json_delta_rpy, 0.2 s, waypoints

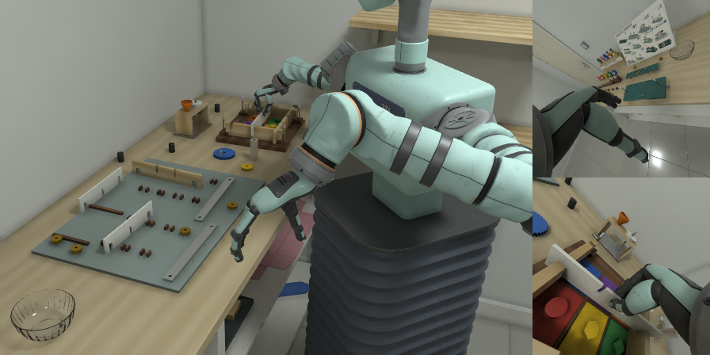R -2 -773 78, 3 -6 -100, 66 -75 7, 1, tips 13 31 104, 18 43 106, 4 45 106. L 483 315 361, 0 0 -100, -100 0 0, 81, tips 13 10 103, 18 -89 104, 3 -90 105. Base. Camera 773 913 828, -37 -79 -48, -91 42 2

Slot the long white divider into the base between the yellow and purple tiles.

{"right": {"position": {"x": 0.3, "y": -0.4, "z": -2.8}, "grip": 0.00, "thumb": {"thumb_x": 3.1, "thumb_y": 12.6, "thumb_z": -4.3}, "index": {"index_x": -1.3, "index_y": -5.8, "index_z": -3.6}, "middle": {"middle_x": 0.1, "middle_y": -2.5, "middle_z": -1.0}}, "left": {"position": {"x": 0.5, "y": 0.8, "z": -0.2}, "rotation": {"roll": -0.1, "pitch": 0.1, "yaw": 0.0}}, "base": {"forward": 0.3, "left": 0.3, "turn_left": 0.0}}
